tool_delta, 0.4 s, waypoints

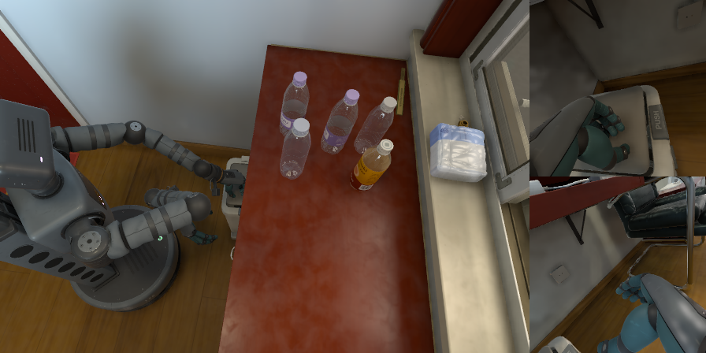R -154 1126 346, 80 58 19, 23 0 -97, 80, tips 15 -1 124, 21 94 126, 4 94 125, -13 95 122, -28 95 107. L -67 1211 505, 9 97 -21, -94 1 -35, 21, tips 15 -29 124, 21 -64 126, 4 -64 125, -12 -65 122, -28 -67 109. Camera 1609, 3 90 43, 100 -3 0

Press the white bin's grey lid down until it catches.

R500500500500500500501t500500500i500500500m500500500r500499500l499501500 L497501519500501502500t500499500i500500500m500500500r500499500l500500500
